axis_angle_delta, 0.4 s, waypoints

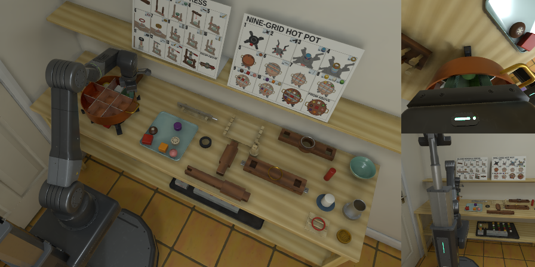R 635 104 128, -10 10 -99, -71 -71 0, 42. Base. Camera -96 -641 1336, 48 24 -85, 44 -90 0

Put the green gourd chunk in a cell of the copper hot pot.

position: 0.0 0.0 4.2; rotation: 0.31 -0.58 0.75 0.7; gripper: 4.2
base: 0.0 0.0 0.0
